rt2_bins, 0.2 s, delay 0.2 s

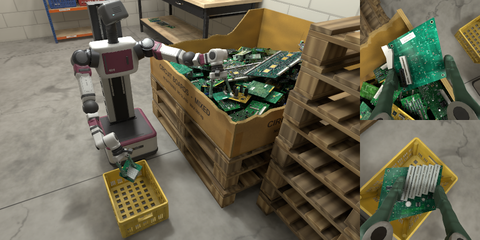R 568 -127 348, 43 25 -87, 51 -86 0, 61. L 621 419 737, 46 -7 -88, -32 -94 -10, 95. Camera 1573 -298 1418, -72 36 -59, 44 90 0

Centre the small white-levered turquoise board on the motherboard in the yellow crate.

0 128 128 128 128 128 128 125 135 96 120 130 119 96 43
